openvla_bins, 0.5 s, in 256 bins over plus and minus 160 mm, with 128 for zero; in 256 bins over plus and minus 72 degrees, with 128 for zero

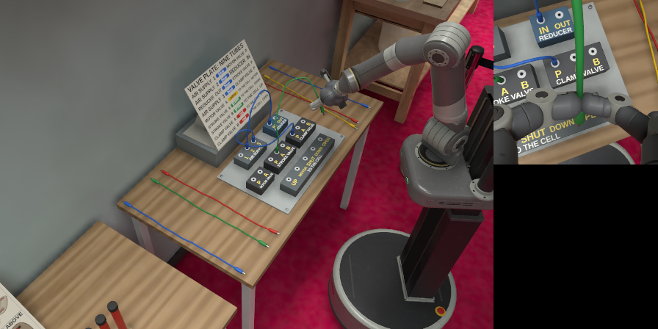R 294 -244 1899, -32 21 93, 82 -44 38, 0, tips 0 -6 156, 30 95 176, 0 13 160, -30 95 176. Base. Camera 2344, 0 -67 -74

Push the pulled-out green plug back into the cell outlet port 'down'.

121 169 162 141 143 155 0 128 128 128 128 128 128 128 128 128 128 128 128 128 128 128
